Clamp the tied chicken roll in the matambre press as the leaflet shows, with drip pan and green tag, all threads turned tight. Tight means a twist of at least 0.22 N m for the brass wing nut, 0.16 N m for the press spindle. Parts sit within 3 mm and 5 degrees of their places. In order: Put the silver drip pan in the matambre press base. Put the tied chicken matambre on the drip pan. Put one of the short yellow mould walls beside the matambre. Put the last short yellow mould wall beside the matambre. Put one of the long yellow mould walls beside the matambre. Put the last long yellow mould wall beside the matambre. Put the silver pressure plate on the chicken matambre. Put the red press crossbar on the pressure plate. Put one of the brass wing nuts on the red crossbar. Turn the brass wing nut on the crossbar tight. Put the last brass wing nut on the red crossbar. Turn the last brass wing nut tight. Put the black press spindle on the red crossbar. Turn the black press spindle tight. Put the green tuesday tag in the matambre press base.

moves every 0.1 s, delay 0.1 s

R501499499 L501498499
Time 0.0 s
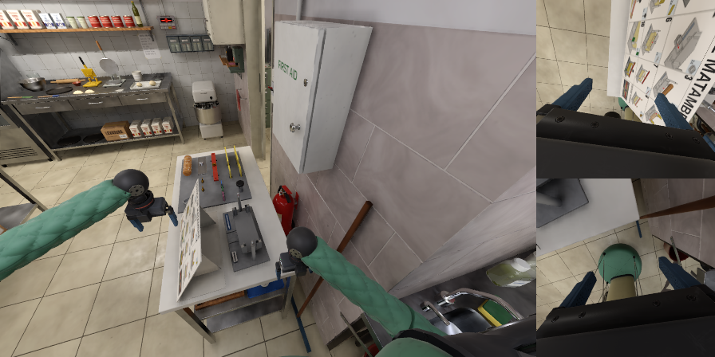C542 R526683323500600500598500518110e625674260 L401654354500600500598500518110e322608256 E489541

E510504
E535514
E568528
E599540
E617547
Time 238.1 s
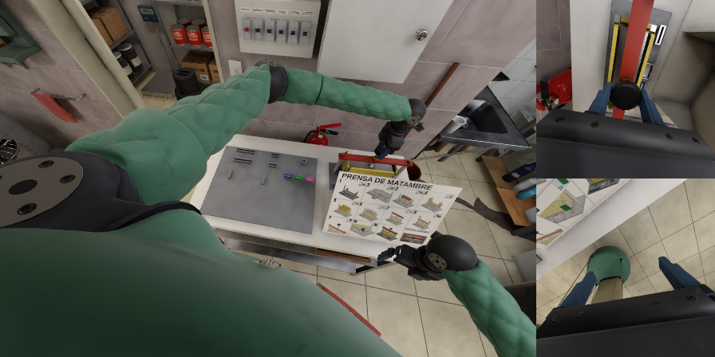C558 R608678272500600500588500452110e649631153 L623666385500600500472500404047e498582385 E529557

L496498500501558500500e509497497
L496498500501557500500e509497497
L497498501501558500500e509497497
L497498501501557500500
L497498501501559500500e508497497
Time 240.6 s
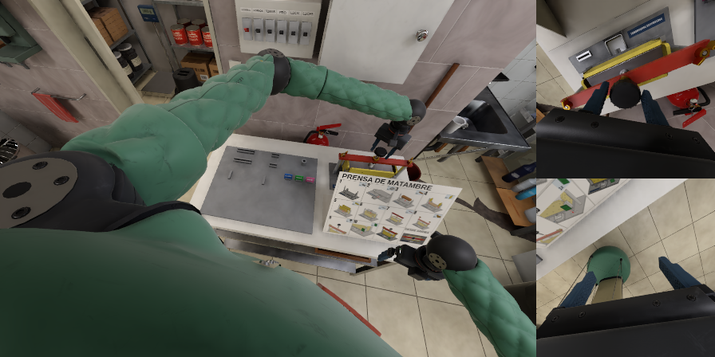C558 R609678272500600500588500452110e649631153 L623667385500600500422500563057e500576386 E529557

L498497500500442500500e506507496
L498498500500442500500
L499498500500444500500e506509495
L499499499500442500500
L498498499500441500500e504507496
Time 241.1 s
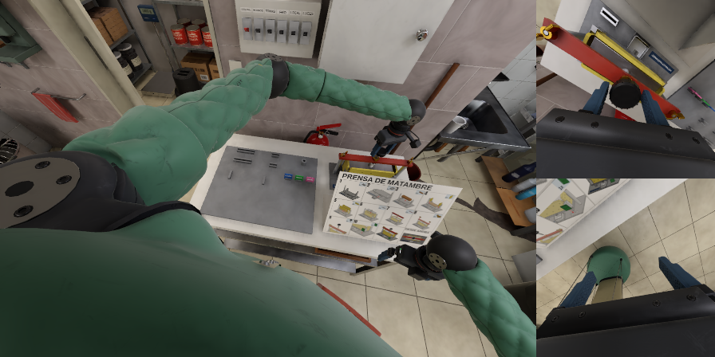C558 R609678272500600500588500452110e649631153 L623667385500600500406500466057e500579385 E529557

L498499499500441500500
L498498500500443500500
L498499499500442500500e505510495
L499498500500442499500
L499498500500442499500e506507496
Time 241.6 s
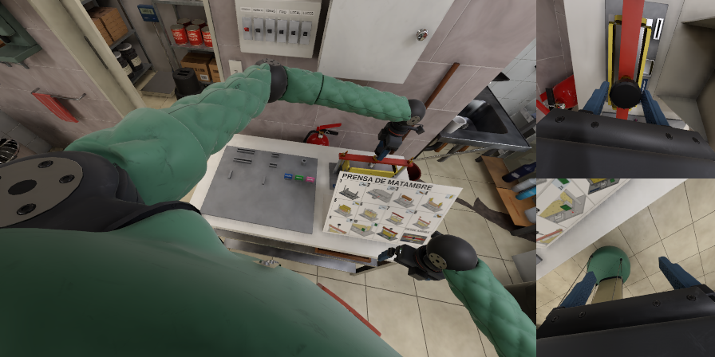C558 R609678272500600500588500452110e649631153 L623667385500600500482500402057e499582385 E529557

L498499499500442500500
L498498499500443500500
L498499499500441500500e505512494
L499498500500443500500
L499498500500444500500
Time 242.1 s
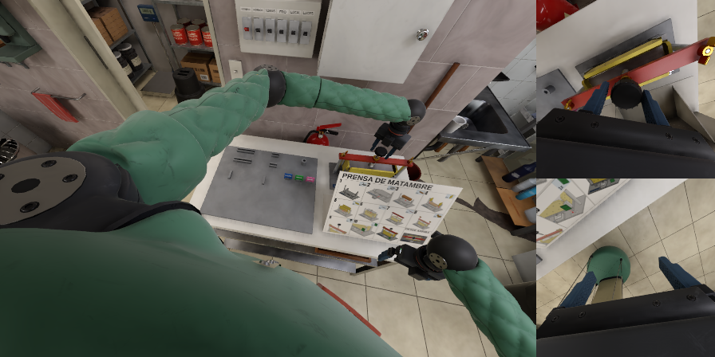C558 R609677272500600500588500452110e649631153 L623667385500600500576500435057e498586384 E529557

L498499499500442499500e505512494
L498499500500443499500
L499497500500443499500e506510494
L498499499500442500500
L498498499500442500500e507512493
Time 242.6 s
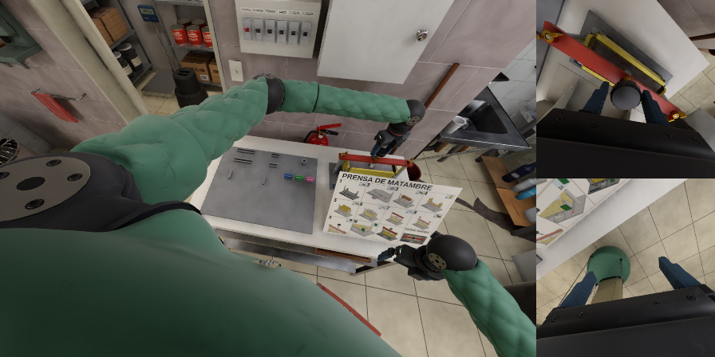C558 R609678272500600500588500452110e649631153 L623667385500600501594500533057e497592383 E529557

L498499499500443500500
L499498500500443500500e506514492
L499499499500456500500
L499498500500476499500
hold
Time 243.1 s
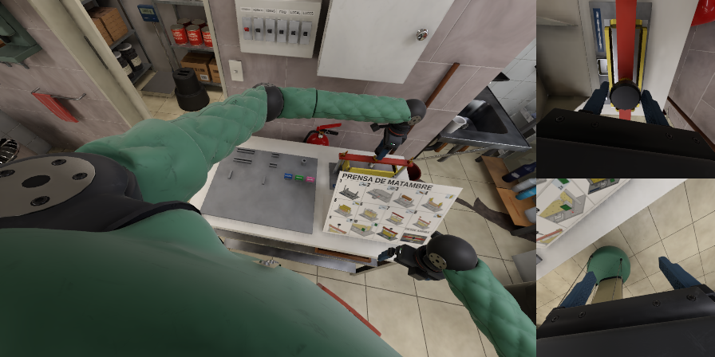C558 R609678272500600500588500452110e649631153 L623667385500600500532500595057e497597381 E529557

hold
hold
L498498499500500500460
L498498499500500500460
L499498499500500500460
L499498499500500500460
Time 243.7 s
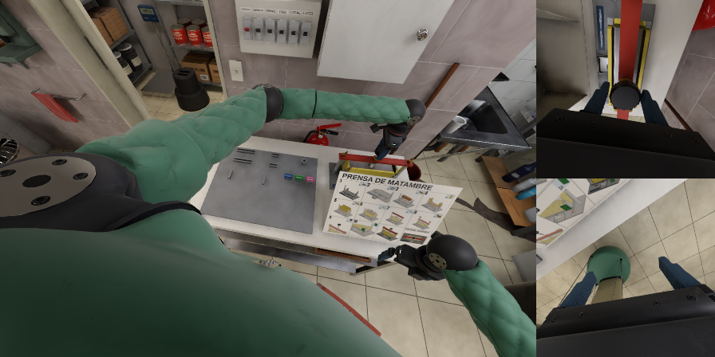C558 R609678272500600500588500452110e649631153 L623667385500600500530500595047e496598381 E529557

L499498499500500500490
L499498499500500500490
L499498499500513500490e508496498
L499499499500535500500
L499499499500551500500e509488501
L498499499500556500500
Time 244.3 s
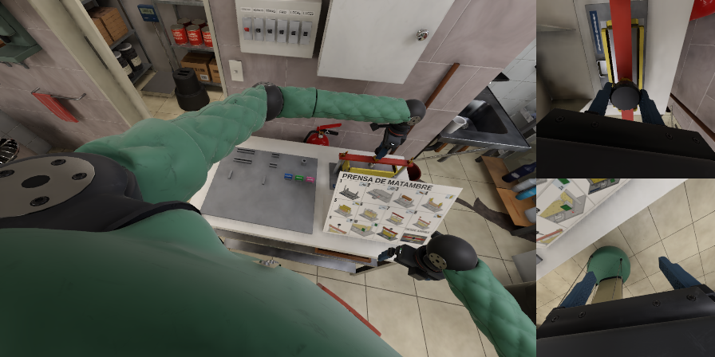C558 R609678272500600500588500452110e649631153 L623667385500600500551500586047e497596381 E529557

L498499499501558500500
L498499499501557500500e509490500
L498499498501559500500
L498499498500558500500
L497499498500558500500e508492499
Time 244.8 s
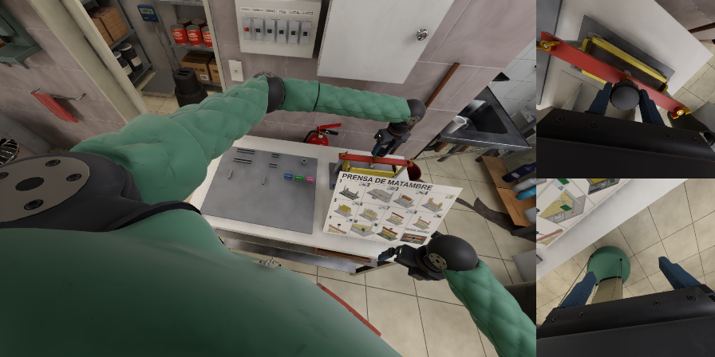C558 R609678272500600500588500452110e649631153 L623667386500600500600500502047e497590383 E529557

L497499498500557500500
L497499498500557500500
L497499498500557500500e508494498
L496499498500557500500
L496499499500558500500
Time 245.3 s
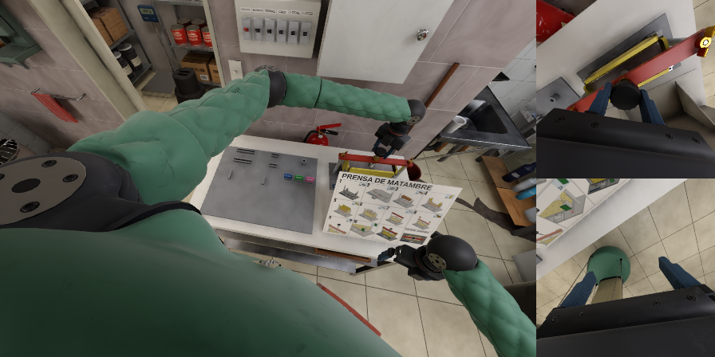C558 R608678272500600500588500452110e649631153 L623667385500600500553500415047e498586384 E529557

L496499499500557500500e508495498
L496499499500557500500e509494498
L496499500500559500500e508494498
L496499500501558500500e508498497
L496499500501557500500e508498497
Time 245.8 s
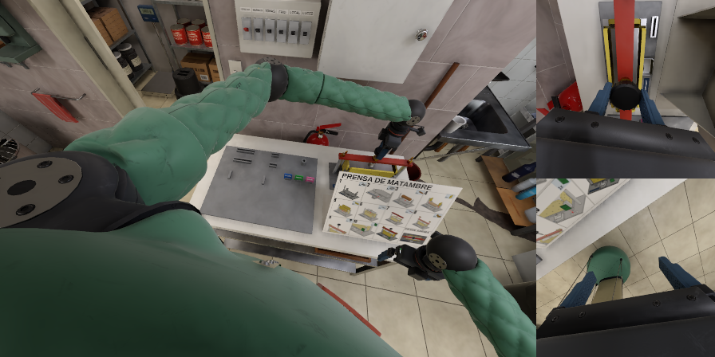C558 R608678272500600500588500452110e649631154 L623667385501600499452500412047e499581385 E529557

L496499501501556500500e509498497
L496499501501557500500e509498497
L497499501501557500500e508499496
L497499501501558500500
L497499501501558500500e507497497
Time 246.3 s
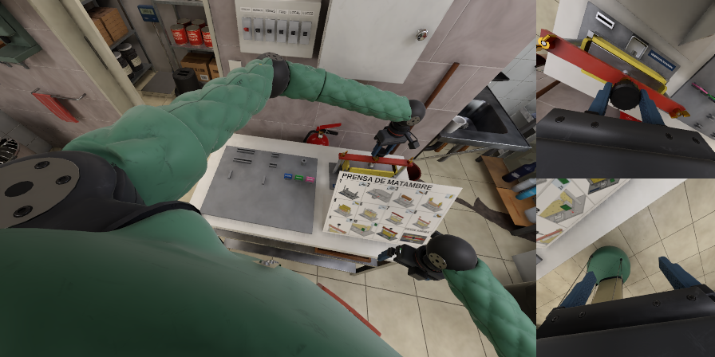C558 R608678272500600500588500452110e649631154 L623668385500600499400500495047e500579385 E529557

L497499501501557499500
L498499501501558499500e509499497
L498499501500558500500
L498499501500558500500e508500496
L498499501500545499500
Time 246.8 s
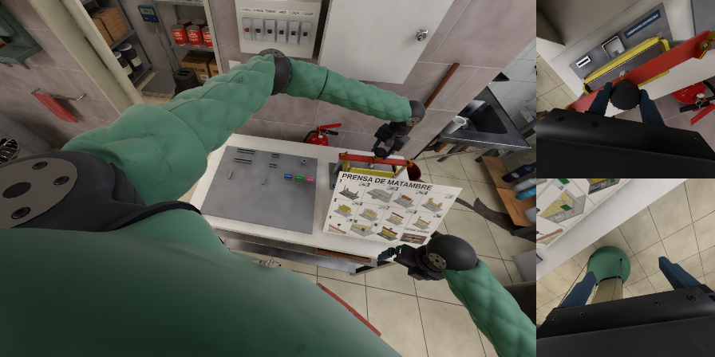C558 R609678272500600500588500452110e649631154 L623668385499600500446500584047e501576385 E529557

L499499500500523500500
hold
L499498500
hold
L499498500500500499510
hold
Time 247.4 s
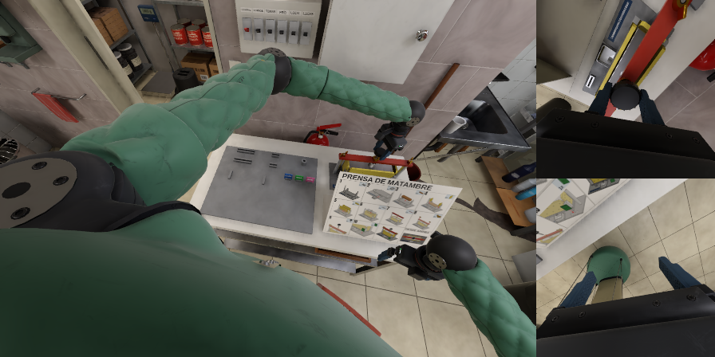C558 R609678272500600500588500452110e649631153 L623668385499600500484500599047e501576385 E529557

hold
hold
L498499499500487500500e509504496
L498498499500465500500
L498498499500449500500e507506496
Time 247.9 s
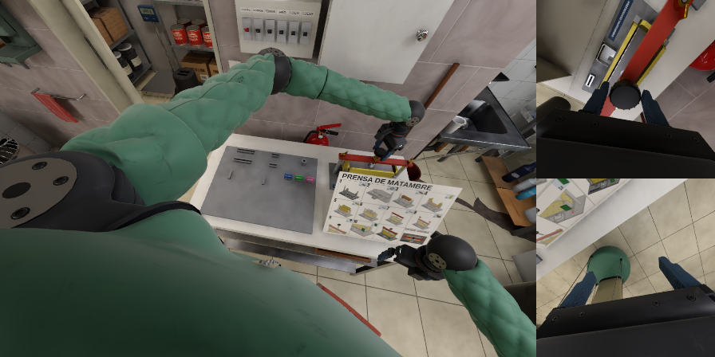C558 R609678272500600500588500452110e649631153 L623668385500600500478500598057e501576385 E529557

L498498500500443500500
L499498500500443500500e506509495
L498499499500443500500e505507496
L498499499500442500500
L499498500500443500500
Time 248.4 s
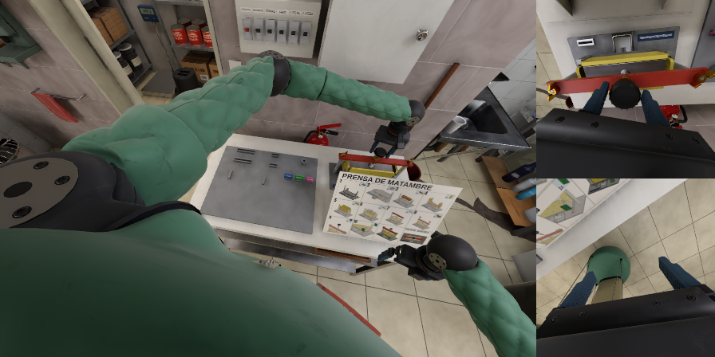C558 R609678272500600500588500452110e649631153 L623668385500600500407500536057e500577385 E529557

L499498500500443500500e506509495
L498498500500443500500
L498499499500442500500e505508495
L498499499500442500500
L499498499500443500500e506508495
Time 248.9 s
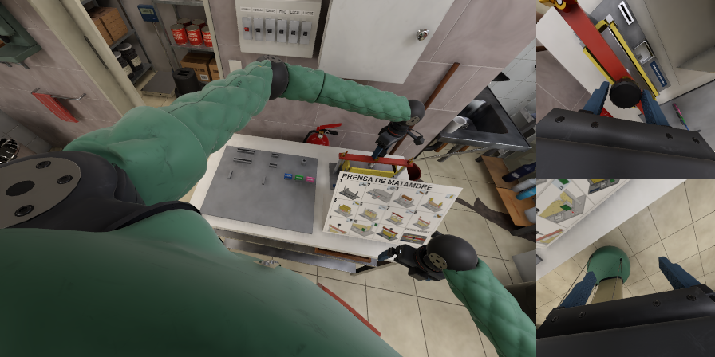C558 R609678272500600500588500452110e649631153 L623668385500600500422500438057e499580385 E529557

L498499499500443500500
L499498500500442500500e505509495
L499498500500442500500
L499498500500443500500e505509495
L498499499500443500500
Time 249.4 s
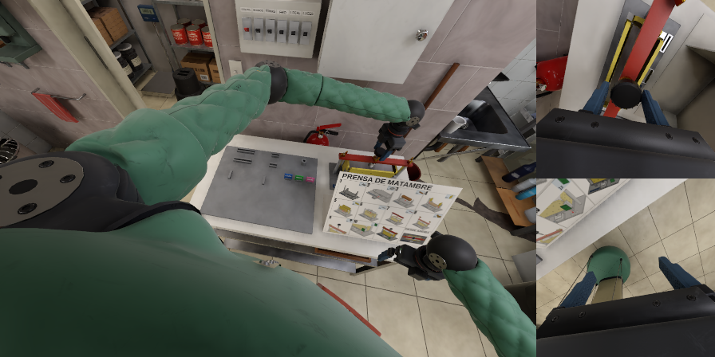C558 R609678272500600500588500452110e649631153 L623668386500600500514500401057e499584384 E529557

L498498499500442500500
L498498499500442499500e505510495
L498499500500442499500
L498498500500443500500
L498499499500443500500e507513493
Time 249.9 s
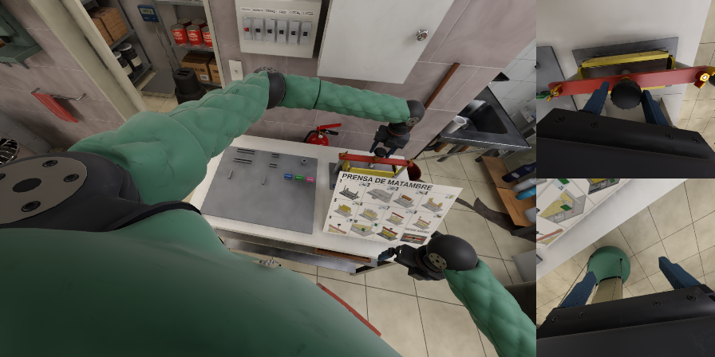C558 R609678272500600500588500452110e649631153 L623668386501600500593499462057e497588384 E529557

L499498499500443500500
L499499499500443500500e506512493
L498499499500443500500
L499498500500443500500e506511493
L498499500500443500500
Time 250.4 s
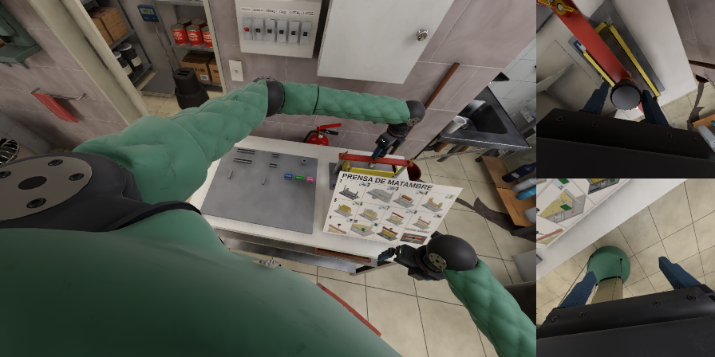C558 R609678272500600500588500452110e649631153 L623667385500600500580500560057e497594382 E529557

L498498500501455500500
L498499499500477499500e506505496
hold
hold
L499498499
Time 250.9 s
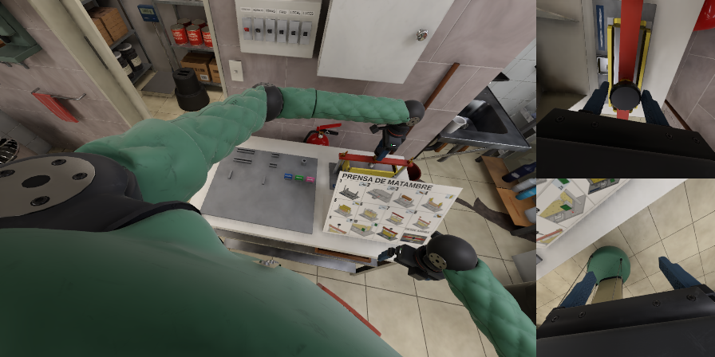C558 R609678272500600500588500452110e649631153 L623668386500600500530500596057e496597381 E529557

hold
hold
L499498499
hold
hold
hold
L499498500500500500494
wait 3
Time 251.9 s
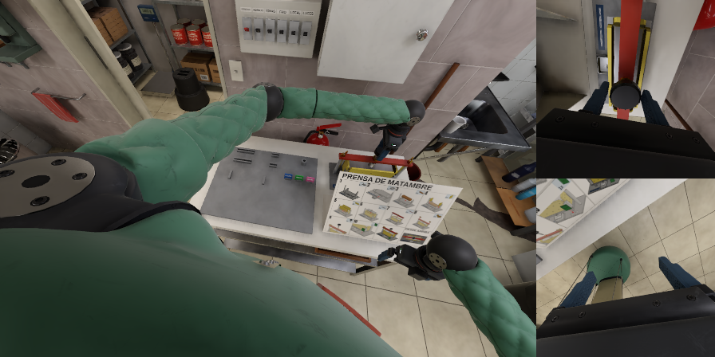C558 R609678272500600500588500452110e649631153 L623668385500600500530500595055e497597381 E529557

L498498499500500500494
hold
L498498499500500500494
hold
L498498499500512500500
L498499499500533500500
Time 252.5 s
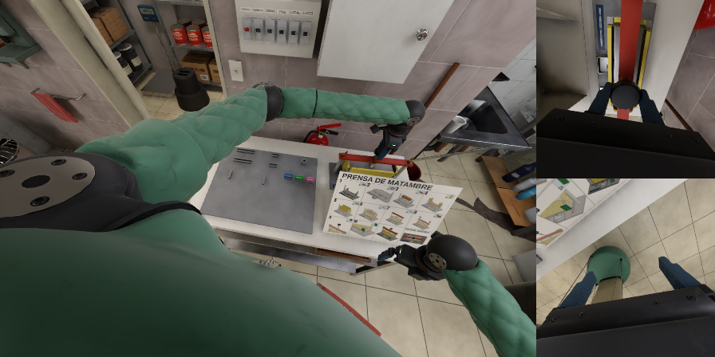C558 R609678272500600500588500452110e649631153 L623668385500600500530500595047e496597381 E529557

L498499499500548500500e509491500
L498499499501555500500
L498499499501555500500
L498499499501556500500e509489500
L498499499500554500500
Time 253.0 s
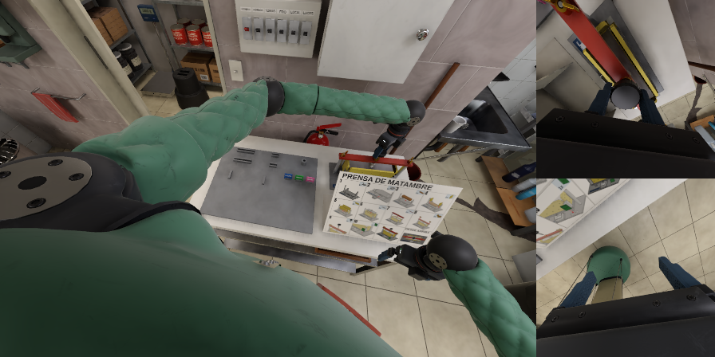C558 R609677272500600500588500452110e649631153 L623668385500600500589500545047e497593382 E529557

L498499499500555500500
L498499499500556500500e509493499
L498499499500555500500
L498499499500555500500
L498499499500555500500e509493498
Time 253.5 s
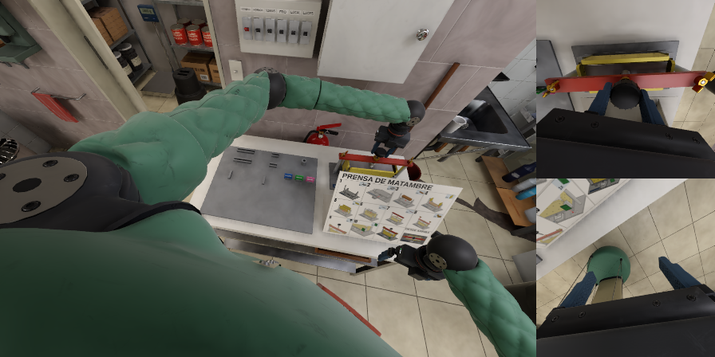C558 R609677272500600500588500452110e649631153 L623668385500600500587500450047e498587384 E529557

L498499499500556500500
L498499499501555500500
L498499499501555500500e509496497
L498499499500555500500
L498499499501556500500
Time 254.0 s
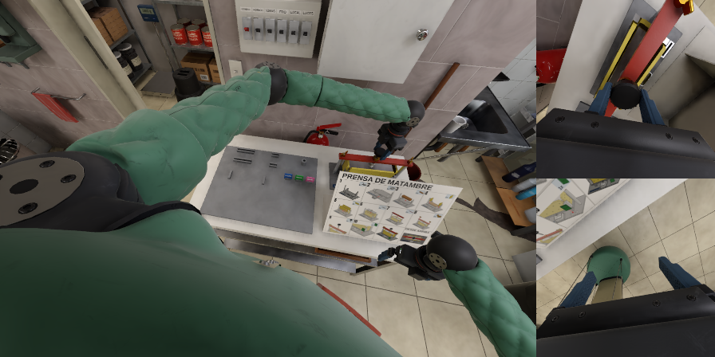C558 R609678272500600500588500452110e649631153 L623668385500600500506500400047e499584384 E529557

L498499499501556500500e510497497
L498499499500555500500
L498499499501555500500e510496497
L498499500501555500500
L498499500500554500500e508496497
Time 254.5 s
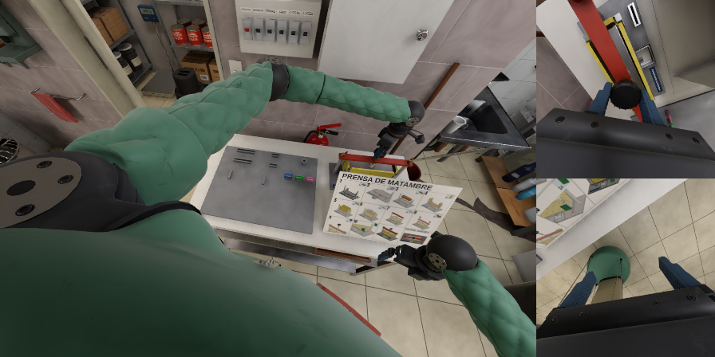C558 R609678272500600500588500452110e649631153 L623668385500600500419500441047e500581385 E529557

L498499499500554500500
L498499499500554500500
L498499500500556500500e508500496
L498499500500556500500
L498499500500549500500e508499496
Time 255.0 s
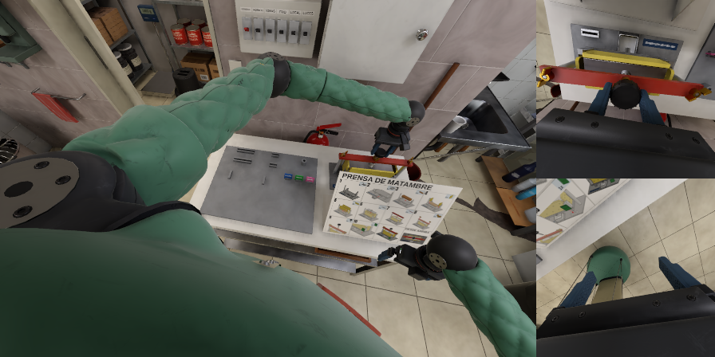C558 R609678272500600500588500452110e649631154 L623668385500600500406500535047e501578385 E529557

L498498499500536499500
L498498499500528500500
L498498499500526500500
L498498499500525500500e507499497
L498498500500526500500
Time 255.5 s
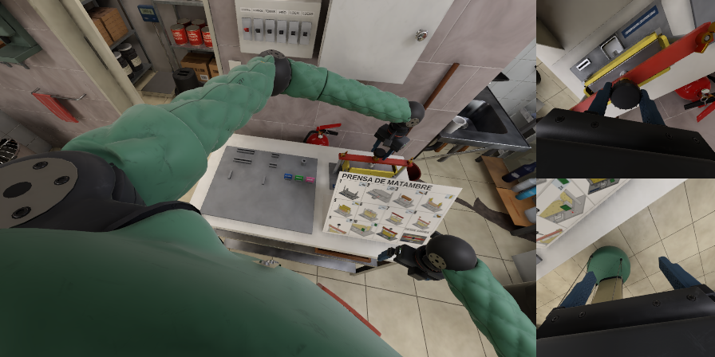C558 R608678272500600500588500452110e649631153 L623669385499600500446500584048e501577385 E529557

L499498500500520500500
L499498500500510500500
hold
hold
L498498500500502499513
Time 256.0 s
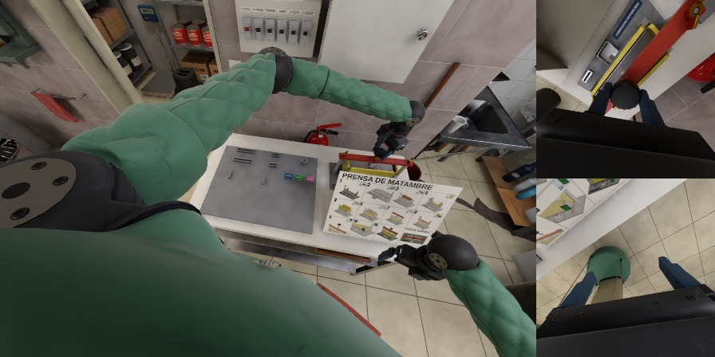C558 R609677272500600500588500452110e649631154 L623668385499600500469500595047e501575385 E529557

hold
hold
hold
L499497499
L499489499
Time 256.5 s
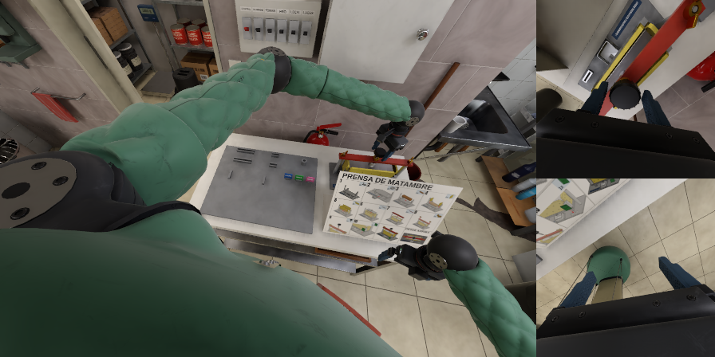C558 R609677272500600500588500452110e649631154 L623668385500600500470500595060e501575386 E529557

L498480499
L496475499501497500500
L494478499500493500500
L490483499500488500500e500495501
L487490499500484500500e496495502
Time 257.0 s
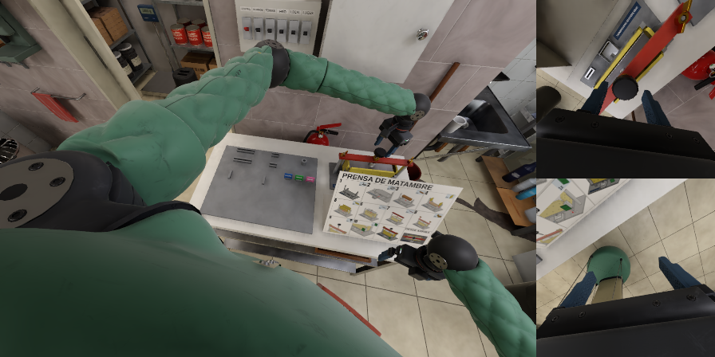C558 R609677272500600500588500452110e649631153 L622660385500600500466500594060e499571387 E529557

L486493498500482500500
L485495498500481500500
L485495499500480500500
L485497499500480500500
L485497498499480500500
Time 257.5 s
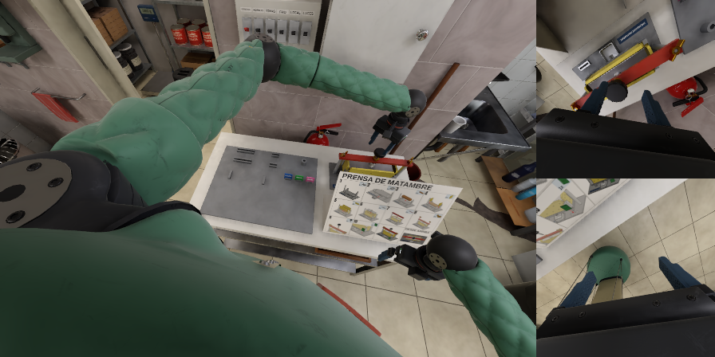C558 R609678272500600500588500452110e649631153 L616657385500600501438500579060e492569390 E529557

L484497499499480500500
L484498499500480500500e493502502
L485499498500480500500e496502501
L485499498500480500500e495503501
L485499499500480500500e494505501
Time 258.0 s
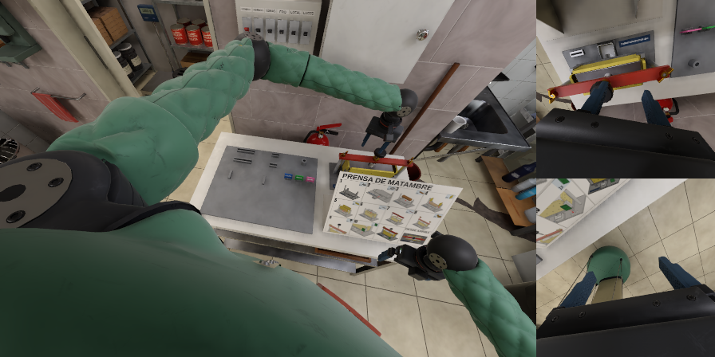C558 R609678272500600500588500452110e649631153 L609657384500600500414500551060e486569392 E529557

L485499498500480500500e494506501
L484499499500480500500e492503502
L485500498500480500500
L485500499500480500500
L485500499500480500500
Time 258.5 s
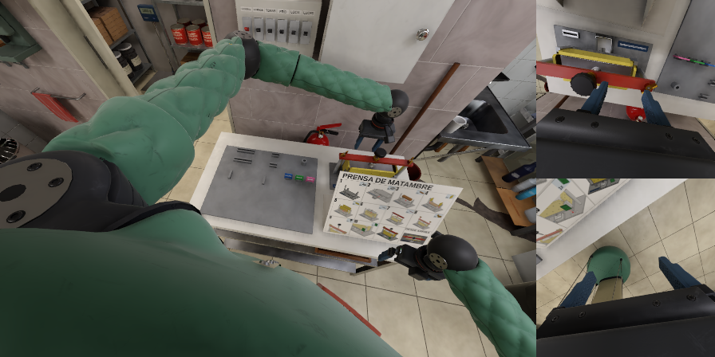C558 R609677272500600500588500452110e650631153 L602657384500600500401500517060e479569394 E529557

L484501499500480500500
L484501498500480500500
L484500498500480500500
L485501498499481500500e494505500
L485501498499481500500e494505500
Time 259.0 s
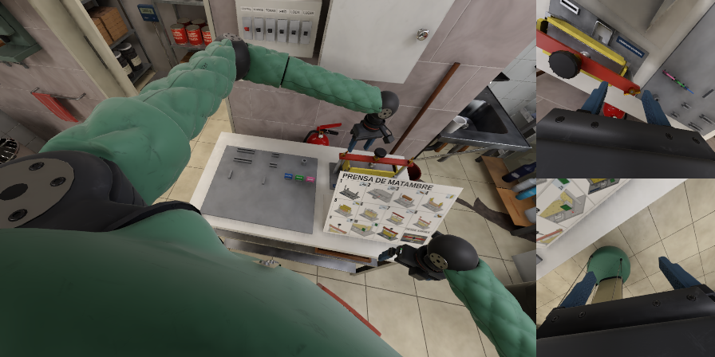C558 R609677272500600500588500452110e650631153 L594658383500600500402500481060e472571395 E529557

L485501499500480500500e493505500
L485502499500480500500e493507500
L485501498500480500500e493506500
L484502499500480500500e491507500
L485501499500480500500e492506500
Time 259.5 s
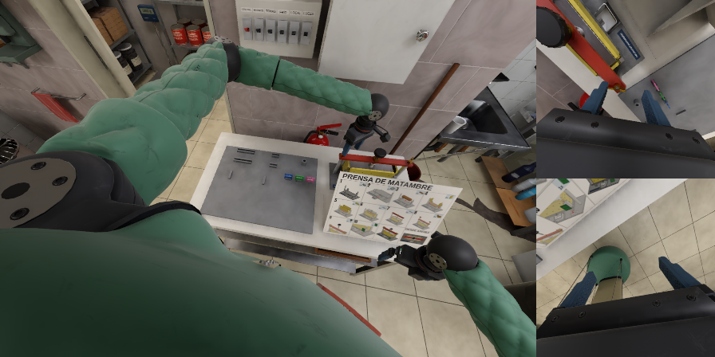C558 R609678272500600500588500452110e650631153 L587660383500600500415500447060e465573396 E529557

L485502498500480500500e490506500
L485503498500480500500e490506500
L485503498500480500500
L485503498500480500500
L484503499500480500500
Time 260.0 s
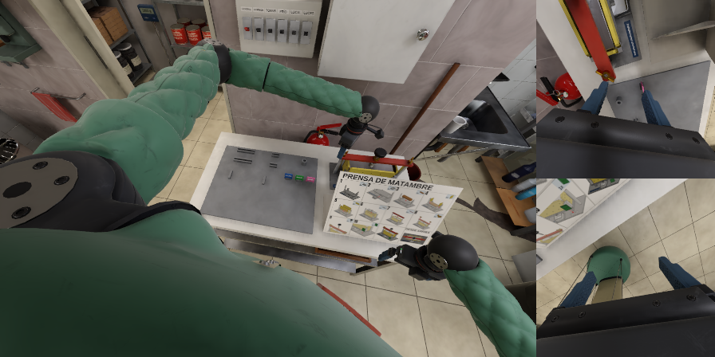C558 R609677272500600500588500452110e650631153 L580661382500600500439500421060e458575396 E529557

L484503499500480500500
L485503499500480500500
L485504499500480500500
L485504498500481500500e491505499
L485504498500480500500
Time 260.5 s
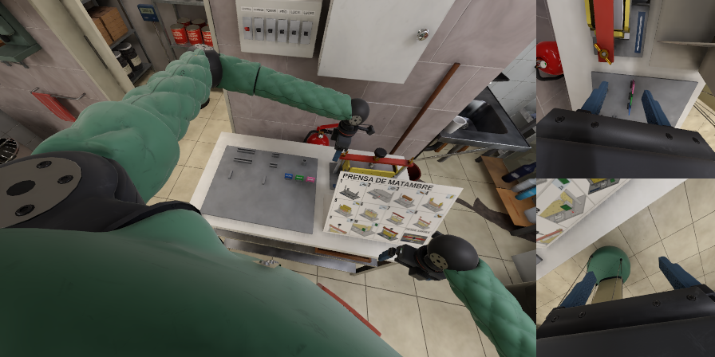C558 R609677272500600500588500452110e650631153 L573663382500600500472500404060e451578396 E529557

L485504499500480500500
L485505499500480500500
L485504498500480499500
L485505498500480500500
L484506499500480500500e491506498
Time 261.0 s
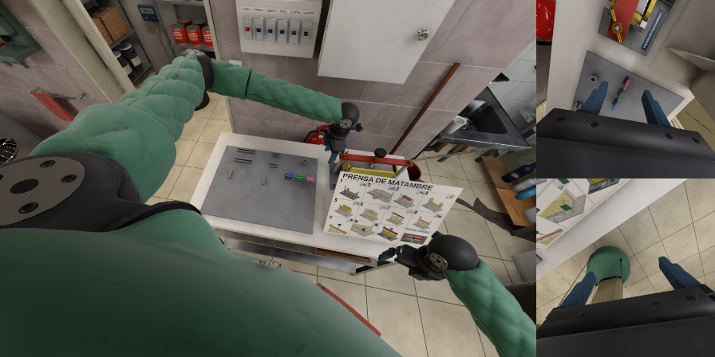C558 R609678272500600500588500452110e650631153 L566666381500600500507500400060e444581395 E529557

L485506498500480500500
L485506498500480500500
L485507498500480500500
L485507499500480500500
L485508499500480500500
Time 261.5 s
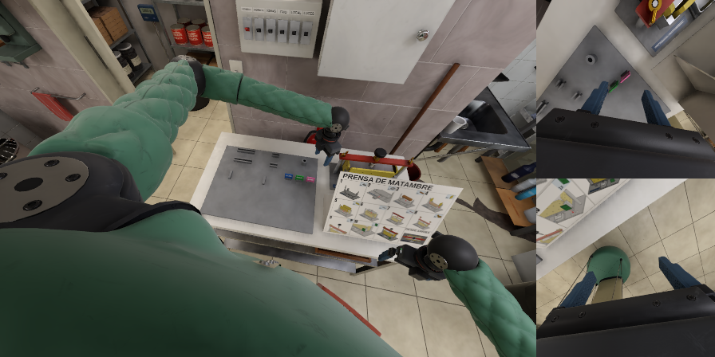C558 R609678272500600500588500452110e650631153 L559670381500600500542500409060e437585394 E529557

L485508499500480499500
L485508499500480499500e490508496
L484510498500480500500e491508496
L484511498500480500500e491509496
L485512498500481500500e491512495
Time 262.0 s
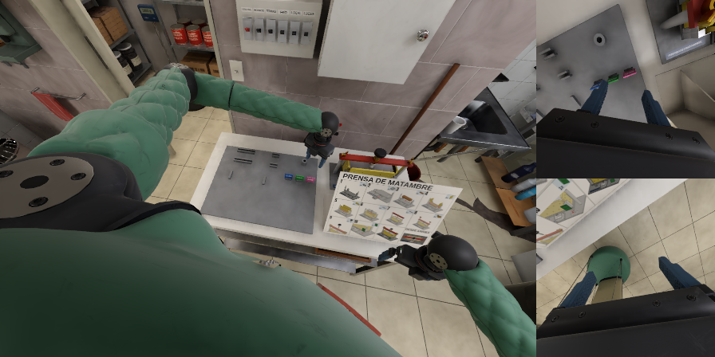C558 R610678272500600500588500452110e650631153 L552675381500600500572500431060e430589392 E529557

L485513499500480500500e491511495
L485514499500480500500
L485516499500480500500
L486519498500482500500
L488521499500484499500
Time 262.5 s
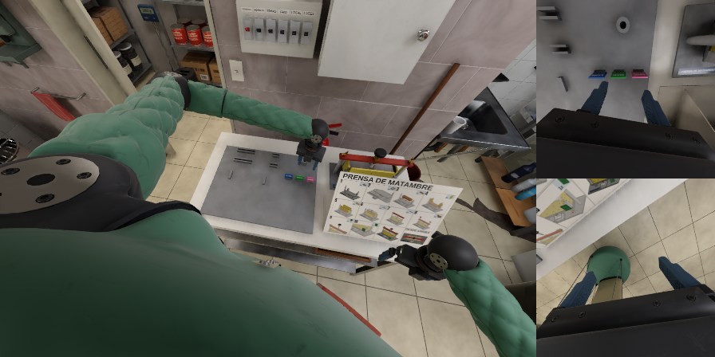C558 R610678272500600500588500452110e650631153 L545683380500600500592500461060e423595389 E529557

L489524499500487499500
L493523499500491500500
L495519499500495500500e505509497
L498510499
hold
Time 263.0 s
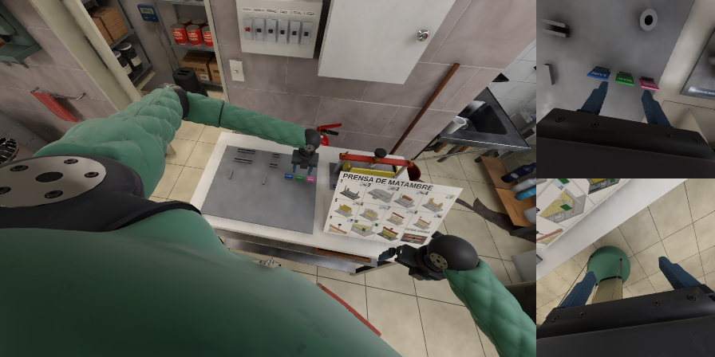C558 R610678272500600500588500452110e651631153 L541695380500600500598500480060e421601386 E529557

L499499499
hold
L499499500
hold
L499500500
L499500500
hold
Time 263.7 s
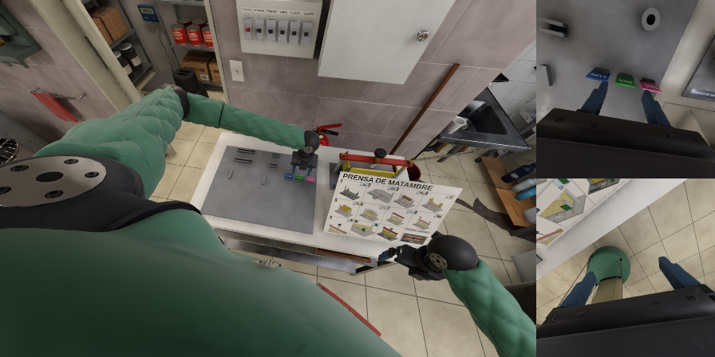C558 R610678272500600500588500452110e651631153 L541696380500600500598500480060e421601386 E529557

L499499500
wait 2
L498505499500500500486
L498512499
L498515499
L499513500
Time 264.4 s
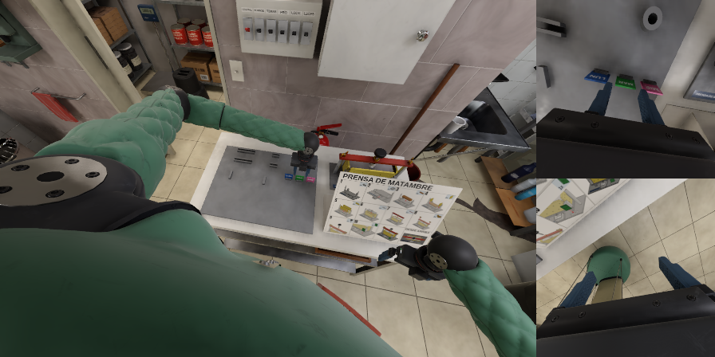C558 R610678272500600500588500452110e651631153 L541699380500600500598500480046e421603385 E529557

L499511500
L498510500
hold
L499501499
hold
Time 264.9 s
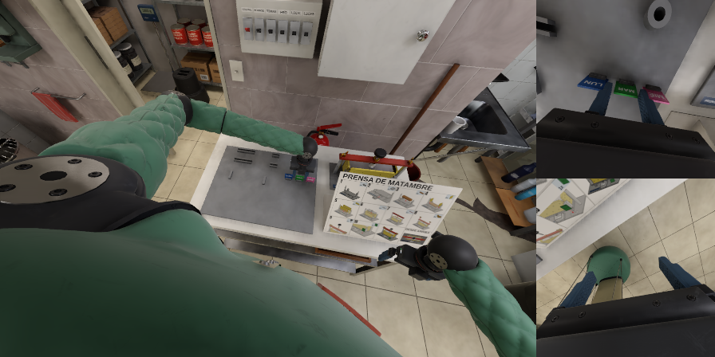C558 R610678272500600500588500452110e650631153 L540705380500600500598500480046e422606384 E529557

hold
L498499500500500500460
L498499500500500500460
L499498500500500500460
L499498500500500500460
L499497499500500500490
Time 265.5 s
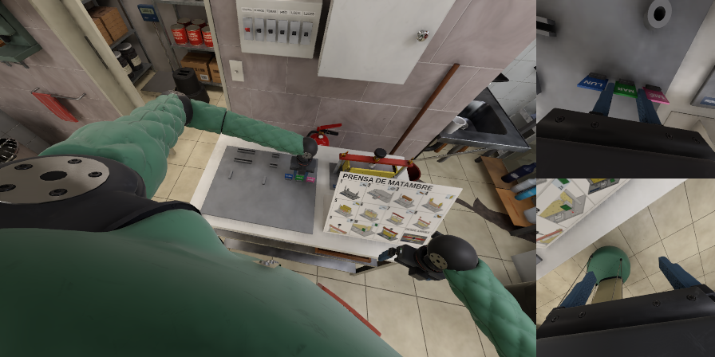C558 R610678272500600500588500452110e650631153 L541705380500600500598500480039e422606384 E529557

L499489499500500500490e503495503
L499479500500500500490e501490505
L501469500e501487506
L505464499e503488506
L514457498e511486508
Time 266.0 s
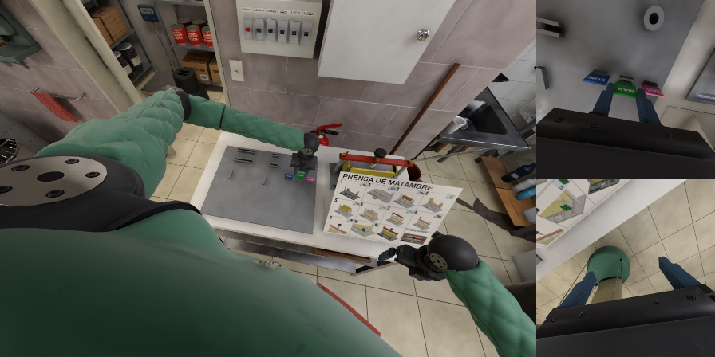C558 R610678272500600500588500452110e651631153 L541698380500600500598500480039e421602386 E529557

L522456497500499500500e520485510
L532458495
L539462495
L544469495
L548473495
